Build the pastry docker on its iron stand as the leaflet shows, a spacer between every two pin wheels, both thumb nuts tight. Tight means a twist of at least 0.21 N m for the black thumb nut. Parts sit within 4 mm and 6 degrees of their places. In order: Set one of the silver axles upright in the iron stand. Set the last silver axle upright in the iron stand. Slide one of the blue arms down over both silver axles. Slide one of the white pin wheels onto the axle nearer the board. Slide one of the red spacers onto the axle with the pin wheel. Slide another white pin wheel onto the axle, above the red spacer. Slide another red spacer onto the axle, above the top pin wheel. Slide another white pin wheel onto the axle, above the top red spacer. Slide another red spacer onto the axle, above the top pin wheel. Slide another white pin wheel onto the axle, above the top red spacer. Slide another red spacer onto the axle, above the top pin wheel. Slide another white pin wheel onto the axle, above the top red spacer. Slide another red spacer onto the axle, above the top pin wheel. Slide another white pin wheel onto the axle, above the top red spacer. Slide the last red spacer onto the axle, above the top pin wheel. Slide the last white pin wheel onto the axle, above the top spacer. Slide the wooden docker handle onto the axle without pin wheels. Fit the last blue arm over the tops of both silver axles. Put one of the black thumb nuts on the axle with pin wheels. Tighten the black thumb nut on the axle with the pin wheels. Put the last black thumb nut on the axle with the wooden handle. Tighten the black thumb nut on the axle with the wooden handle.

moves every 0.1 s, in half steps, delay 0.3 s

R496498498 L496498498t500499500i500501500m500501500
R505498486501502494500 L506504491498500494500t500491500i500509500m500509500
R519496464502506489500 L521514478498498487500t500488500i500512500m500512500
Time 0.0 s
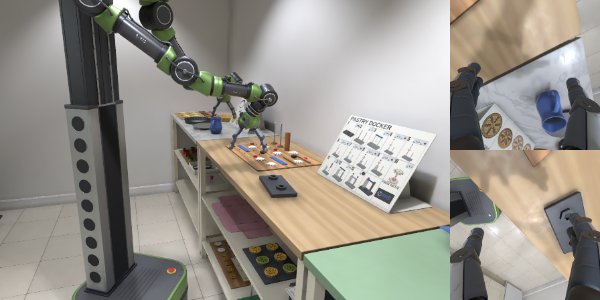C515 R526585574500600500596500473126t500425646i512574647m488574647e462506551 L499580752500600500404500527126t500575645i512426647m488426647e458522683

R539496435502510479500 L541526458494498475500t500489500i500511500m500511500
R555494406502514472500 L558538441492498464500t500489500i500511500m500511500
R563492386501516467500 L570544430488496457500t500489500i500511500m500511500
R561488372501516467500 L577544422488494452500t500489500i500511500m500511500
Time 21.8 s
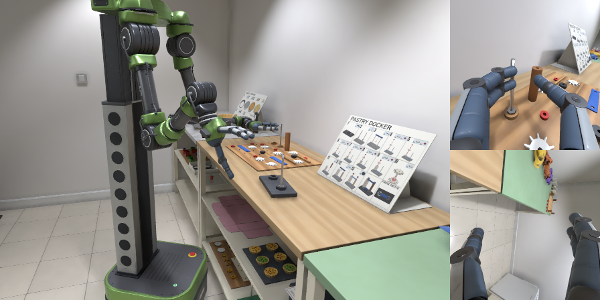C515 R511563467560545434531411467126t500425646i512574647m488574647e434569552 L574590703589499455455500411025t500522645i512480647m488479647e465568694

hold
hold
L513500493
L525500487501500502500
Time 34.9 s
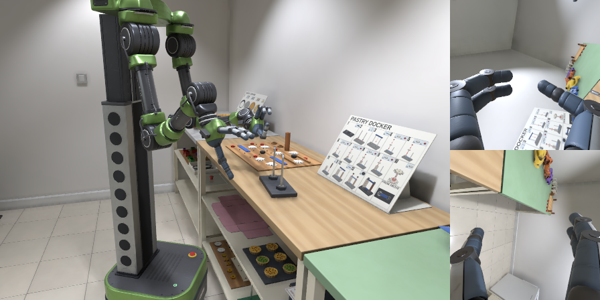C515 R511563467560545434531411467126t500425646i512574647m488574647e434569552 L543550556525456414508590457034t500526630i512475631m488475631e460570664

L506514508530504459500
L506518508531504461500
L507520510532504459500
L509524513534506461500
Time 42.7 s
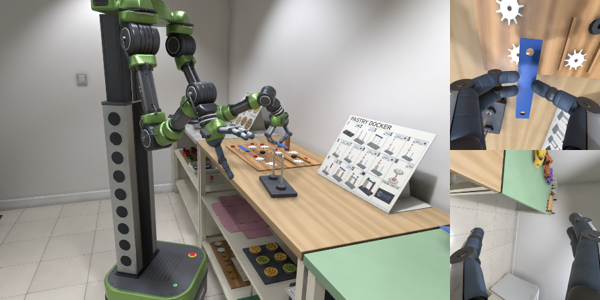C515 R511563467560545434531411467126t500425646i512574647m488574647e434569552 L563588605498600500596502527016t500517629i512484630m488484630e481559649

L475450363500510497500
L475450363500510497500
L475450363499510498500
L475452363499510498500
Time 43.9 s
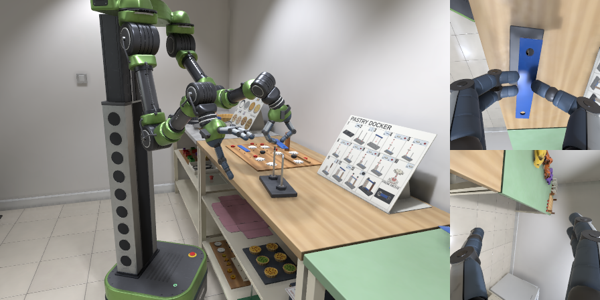C515 R511563467560545434531411467126t500425646i512574647m488574647e434569552 L553576549500600501599500514016t500517629i512484630m488484630e486535616

hold
hold
L498502504
L498506504499502498500t500496497i500502499m500502499
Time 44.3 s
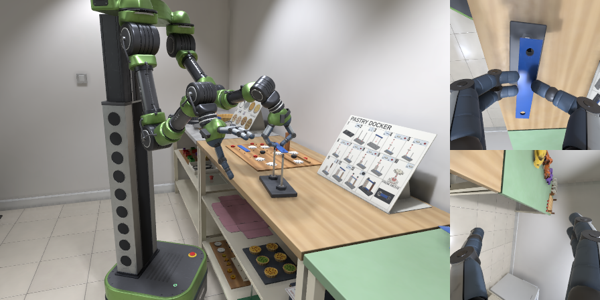C515 R511563467560545434531411467126t500425646i512574647m488574647e434569552 L553578548500600500599500514016t500517629i512484630m488484630e486535616

L496508505
L497510502
L497510502
L497510502
L497510502
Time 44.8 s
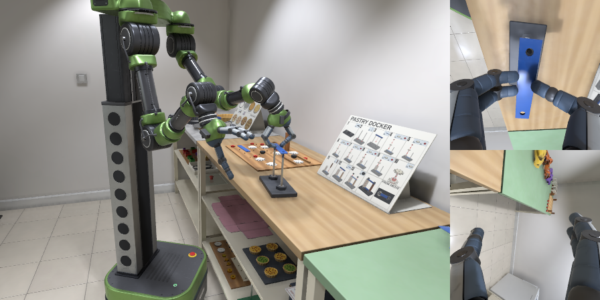C515 R511563467560545434531411467126t500425646i512574647m488574647e434569552 L553579549501600500599499513016t500517628i512483631m488483631e486536617

L498510504
L498512504
L498512504
L500514503
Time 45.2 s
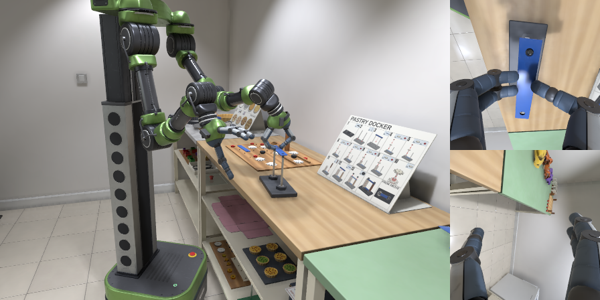C515 R511563467560545434531411467126t500425646i512574647m488574647e434569552 L553581548501600500599499513016t500517628i512483631m488483631e485537617

L498512501
L498510501
hold
L498502504
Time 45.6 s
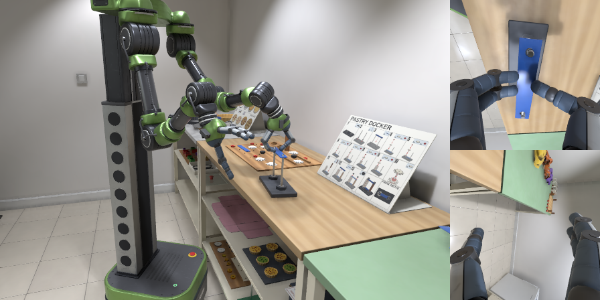C515 R511563467560545434531411467126t500425646i512574647m488574647e434569552 L553583549501600500599499513016t500517628i512483631m488483631e485537617

L498500504
hold
hold
L498518504
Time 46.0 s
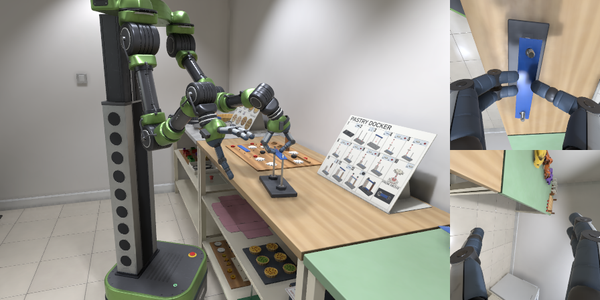C515 R511563467560545434531411467126t500425646i512574647m488574647e434569552 L553584549501600500599499513016t500517628i512483631m488483631e485537617

L498538504
L498560504
L498570501
L498578501
L497578502
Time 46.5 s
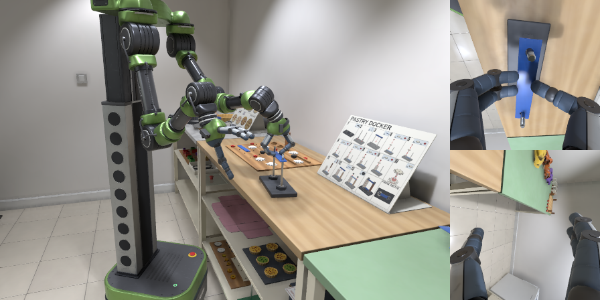C515 R511563467560545434531411467126t500425646i512574647m488574647e434569552 L553590549501600500599499513016t500517628i512483631m488483631e485537617

L498572504
L498560504
L498538504
hold
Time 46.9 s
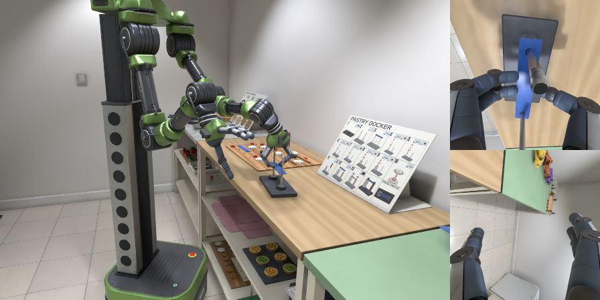C515 R511563467560545434531411467126t500425646i512574647m488574647e434569552 L553603549500600500599500513016t500517628i512483631m488483631e485537617

hold
hold
hold
Lt500497499i500502500
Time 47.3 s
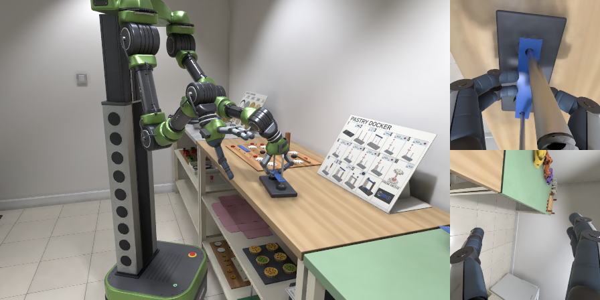C515 R511563467560545434531411467126t500425646i512574647m488574647e434569552 L553607549501600500599499513016t500517628i512483631m488483631e486536616

L498492501t500499500i500501500m500501500
L497472502t500501500i500499500m500499500
L498446501t500502500i500497500m500497500
L498414504t500504500i500496500m500496500
L498390504t500512501i500489500m500489500
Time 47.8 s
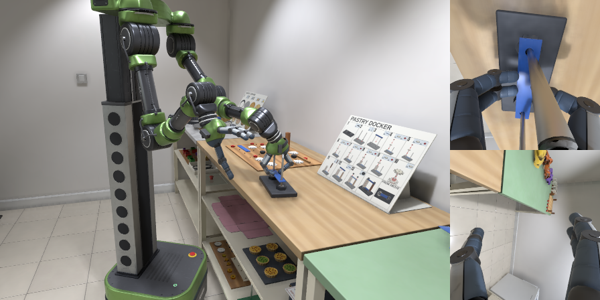C515 R511563467560545434531411467126t500425646i512574647m488574647e434569552 L553605549501600500599499513017t500517628i512483631m488483631e485536617

L498376504t500514501i500487500m500487500
L499374508
L496394532500498500500
L494424563500496500500
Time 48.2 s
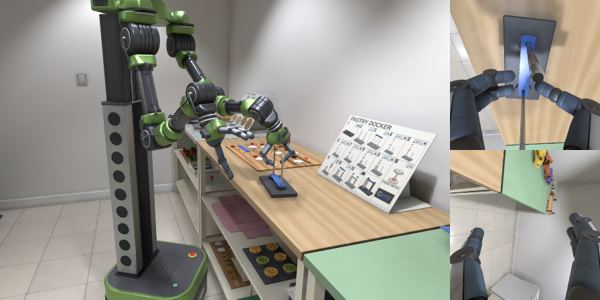C515 R511563467560545434531411467126t500425646i512574647m488574647e434569552 L553591549501600499599499513036t500527629i512474631m488474631e485538618

L490472599500492500500
L489510621501490502500
L487538633501488502500
L488548637501488502500
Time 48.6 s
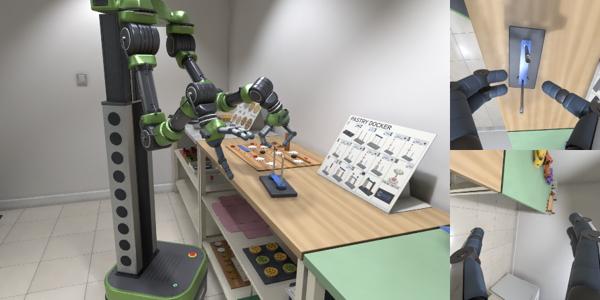C515 R511563467560545435531411467126t500425646i512574647m488574647e434569552 L553577556501600499599499515047t500532629i512468631m488468631e484542622

L486550638501490502500
L486552638503490500500
L486552638503488500500
L486552638502488499500
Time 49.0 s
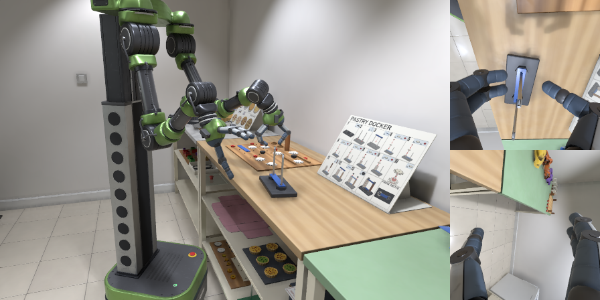C515 R511563467560545435531411467126t500425646i512574647m488574647e434569552 L551585579501600499598500521047t500532629i512468631m488468631e479554636

L486552638500488500500
L486552638500488500500
L486552638501488502500
L488552637501488502500
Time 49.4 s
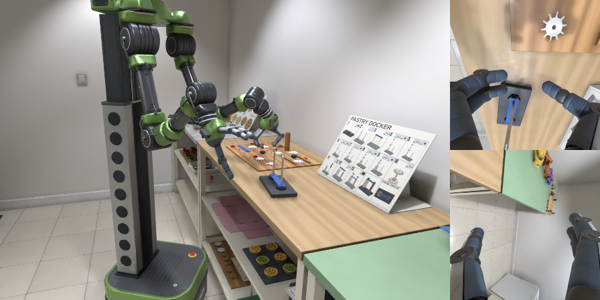C515 R511563467560545435531411467126t500425646i512574647m488574647e434569552 L549593600501600499596499528047t500532629i512468631m488468631e472563650

L488550634501488502500
L488550627500490500500
L490548603502492499500
L492544575502494499500
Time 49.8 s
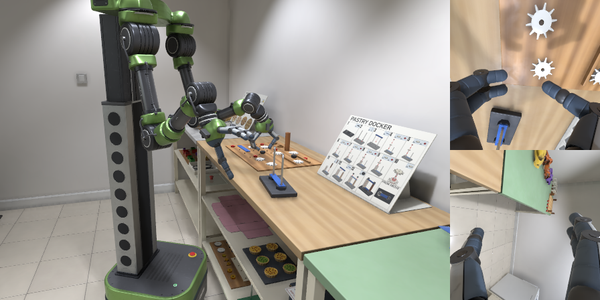C515 R511563467560545435531411467126t500425646i512574647m488574647e434569552 L547600619500600500594500533047t500532629i512468631m488468631e463569662

L496530542
hold
L497506507
hold
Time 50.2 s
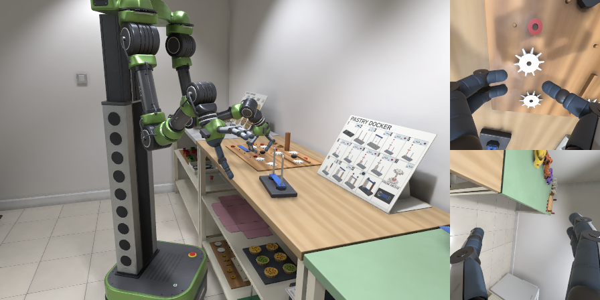C515 R511563467560545434531411467126t500425646i512574647m488574647e434569552 L546608633500600500593500537047t500532629i512468631m488468631e457571669

hold
hold
L500516503
L500532503
L500542503
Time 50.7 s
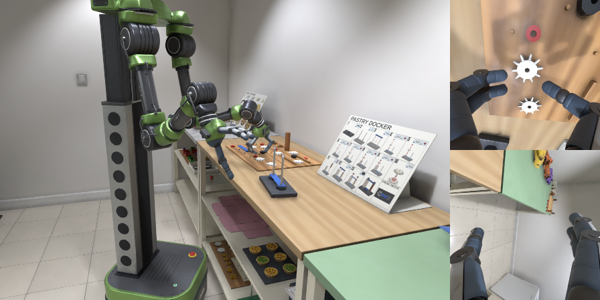C515 R511563467560545434531411467126t500425646i512574647m488574647e434569552 L546608633500600500593500537047t500532629i512468631m488468631e456571669

L500542503
L498536501
L498530501
L498520501
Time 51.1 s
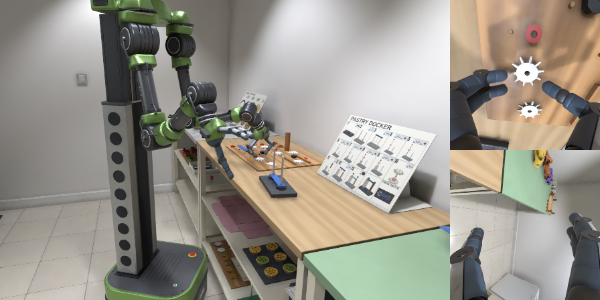C515 R511563467560545434531411467126t500425646i512574647m488574647e434569552 L546613634500600500593500537047t500532629i512468631m488468631e455571670

hold
hold
Lt500501501
hold
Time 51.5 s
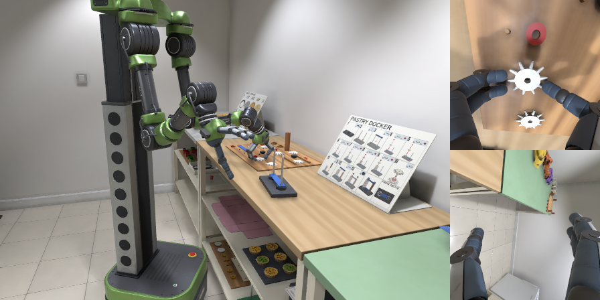C515 R511563467560545434531411467126t500425646i512574647m488574647e434569552 L546618634500600500593500537047t500532629i512468631m488468631e455571670

hold
Lt500496501i500505500m500505500
Lt500495500
Lt500495500i500505500m500505500
Lt500495500i500505500m500505500
Lt500495500i500505500m500505500
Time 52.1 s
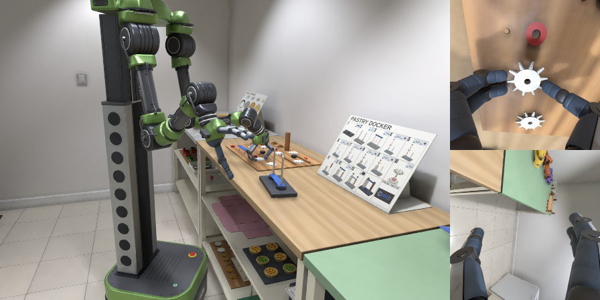C515 R511563467560545434531411467126t500425646i512574647m488574647e434569552 L546618634501600500593499537043t500531630i512470631m488470631e455571670

Lt500495500i500505500m500502500
Lt500495500i500500499m500499500
Lt500495500i500499500
Lt500499499i500502499m500502499
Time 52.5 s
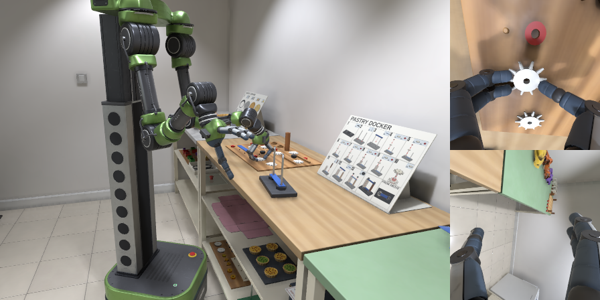C515 R511563467560545434531411467126t500425646i512574647m488574647e434569552 L546618634501600500593499537034t500526629i512476631m488475631e455571670

Lt500498499i500504499m500505499
L497498502t500497498
L498486501i500504499
L499468498m500504499
L500446490
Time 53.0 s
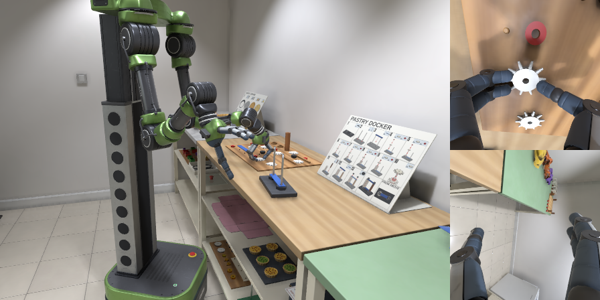C515 R511563467560545434531411467126t500425646i512574647m488574647e434569552 L546618633501600500593499537032t500525629i512476631m488474631e455571670

L503432466
L504430433500500497500
L506434402
L508438384500498497500
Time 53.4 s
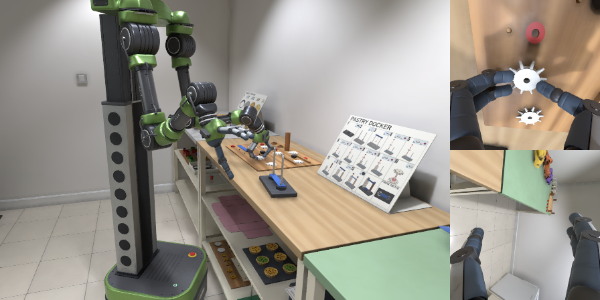C515 R511563467560545434531411467126t500425646i512574647m488574647e434569552 L546613633500600500593500537030t500524629i512477630m488475631e456571669

L508440374500498497500
L507440372502496496500
L507440372
L507440372
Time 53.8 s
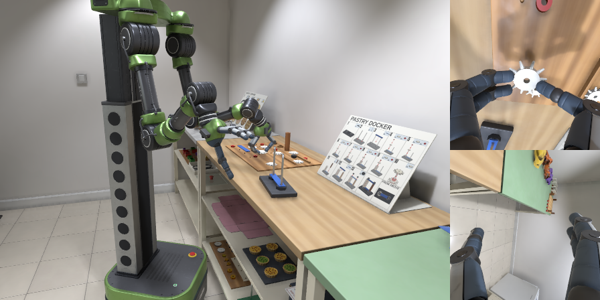C515 R511563467560545434531411467126t500425646i512574647m488574647e434569552 L548603618502600501593498537030t500524629i512477630m488475631e464568660

L508440374500498497500
L509440373500498497500
L509440373499498496500
L509440373499498496500
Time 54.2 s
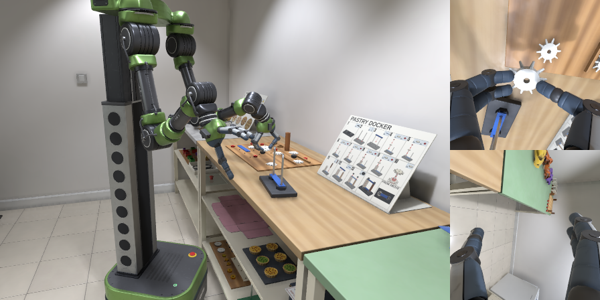C515 R511563467560545434531411467126t500425646i512574647m488574647e434569552 L549592595504600502592496539030t500524629i512477630m488475631e473562646

L506442375501498494500
L507444379
L505454393500498497500
L504472416500498497500
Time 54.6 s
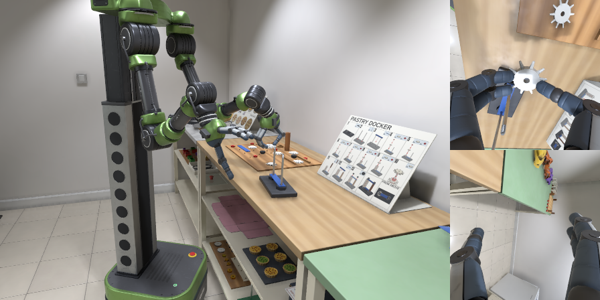C515 R511563467560545434531411467126t500425646i512574647m488574647e434569552 L551583575506600503591494540030t500524629i512477630m488475631e479552631

L502488444
L501498470
hold
L499498498
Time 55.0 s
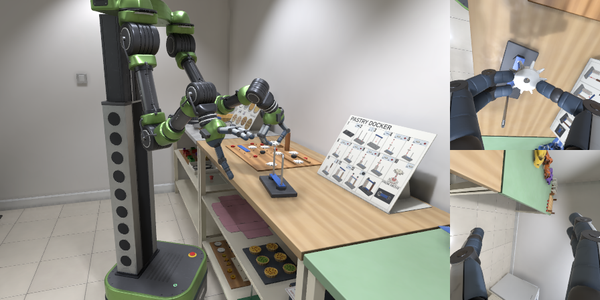C515 R511563467560545434531411467126t500425646i512574647m488574647e434569552 L552578560507600504591492541030t500524629i512477630m488475631e483541620

hold
hold
L498500504
L500504503
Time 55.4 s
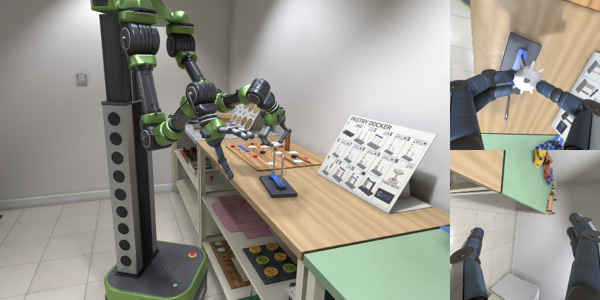C515 R511563467560545434531411467126t500425646i512574647m488574647e434569552 L552578558508600504591491541030t500524629i512477630m488475631e483540619

L500508503
L500510503
L497510502
L497510502
L497510502
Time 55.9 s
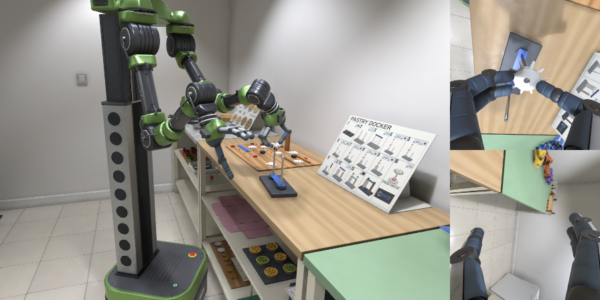C515 R511563467560545434531411467126t500425646i512574647m488574647e434569552 L552580558508600504591491541030t500524629i512477630m488475631e483540619

L497510500
L497510500
L497510500
L497512502
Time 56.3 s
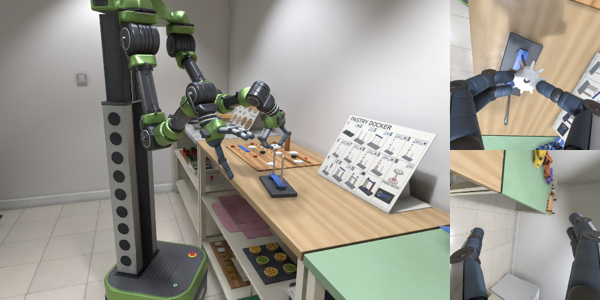C515 R511563467560545434531411467126t500425646i512574647m488574647e434569552 L552582557508600504591491541030t500524629i512477630m488475631e483540619

L497512502
L497510502
hold
hold
